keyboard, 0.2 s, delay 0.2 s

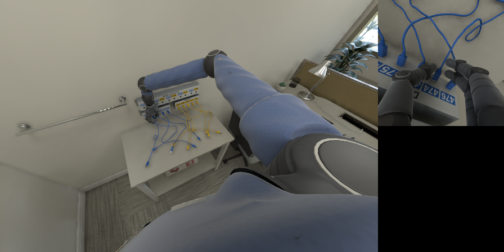R -292 790 711, -7 98 17, -60 9 -80, 18, tips 0 -21 177, 15 20 178, -15 20 178. Base. Head -27 51. Camera 921, 0 78 63, 100 0 0

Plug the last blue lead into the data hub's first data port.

-
